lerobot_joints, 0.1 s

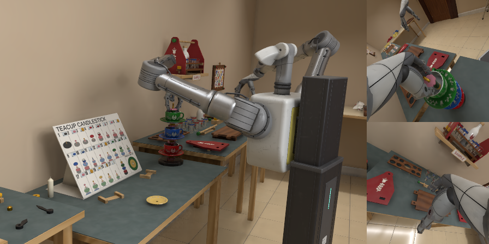R joints 7 145 -31 107 -22 29 156, 502 -487 331, 0 0 -100, 100 0 0, 104, tips 9 -10 133, 25 112 135, 7 113 135, -11 113 131. L joints 102 40 -74 79 130 -69 -43, 647 -32 288, -1 1 -100, 20 98 0, 34, tips 14 -25 134, 26 -75 135, 7 -76 135, -11 -46 60. Torso joints 558. Base. Camera -585 1363 570, 63 -76 -19, -76 -65 5
{"right_j1.pos": 7.2, "right_j2.pos": 144.6, "right_j3.pos": -31.4, "right_j4.pos": 107.4, "right_j5.pos": -21.6, "right_j6.pos": 29.1, "right_j7.pos": 155.7, "right_grip.pos": 100, "right_thumb_x.pos": 8.8, "right_thumb_y.pos": -10.0, "right_thumb_z.pos": 133.1, "right_index_x.pos": 24.9, "right_index_y.pos": 112.3, "right_index_z.pos": 134.9, "right_middle_x.pos": 6.5, "right_middle_y.pos": 112.7, "right_middle_z.pos": 135.3, "right_ring_x.pos": -11.4, "right_ring_y.pos": 113.1, "right_ring_z.pos": 131.3, "left_j1.pos": 101.5, "left_j2.pos": 39.7, "left_j3.pos": -73.9, "left_j4.pos": 79.5, "left_j5.pos": 130.2, "left_j6.pos": -68.8, "left_j7.pos": -42.6, "left_grip.pos": 33, "left_thumb_x.pos": 14.4, "left_thumb_y.pos": -25.2, "left_thumb_z.pos": 134.0, "left_index_x.pos": 25.8, "left_index_y.pos": -74.6, "left_index_z.pos": 135.3, "left_middle_x.pos": 7.1, "left_middle_y.pos": -75.7, "left_middle_z.pos": 135.3, "left_ring_x.pos": -10.7, "left_ring_y.pos": -46.3, "left_ring_z.pos": 60.2, "t1.pos": 557.9, "forward.pos": 0.0, "left.pos": 0.0, "turn_left.pos": 0.0}

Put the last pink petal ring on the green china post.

{"right_j1.pos": 7.2, "right_j2.pos": 144.6, "right_j3.pos": -31.4, "right_j4.pos": 107.4, "right_j5.pos": -21.6, "right_j6.pos": 29.1, "right_j7.pos": 155.7, "right_grip.pos": 100, "right_thumb_x.pos": 8.8, "right_thumb_y.pos": -9.9, "right_thumb_z.pos": 133.1, "right_index_x.pos": 24.9, "right_index_y.pos": 112.2, "right_index_z.pos": 134.9, "right_middle_x.pos": 6.5, "right_middle_y.pos": 112.7, "right_middle_z.pos": 135.4, "right_ring_x.pos": -11.4, "right_ring_y.pos": 113.0, "right_ring_z.pos": 131.4, "left_j1.pos": 101.5, "left_j2.pos": 39.7, "left_j3.pos": -73.9, "left_j4.pos": 79.5, "left_j5.pos": 130.2, "left_j6.pos": -68.9, "left_j7.pos": -42.6, "left_grip.pos": 33, "left_thumb_x.pos": 14.5, "left_thumb_y.pos": -24.5, "left_thumb_z.pos": 134.1, "left_index_x.pos": 26.7, "left_index_y.pos": -74.3, "left_index_z.pos": 135.2, "left_middle_x.pos": 7.1, "left_middle_y.pos": -76.5, "left_middle_z.pos": 135.2, "left_ring_x.pos": -10.7, "left_ring_y.pos": -46.0, "left_ring_z.pos": 60.5, "t1.pos": 557.9, "forward.pos": 0.1, "left.pos": 0.1, "turn_left.pos": 0.0}
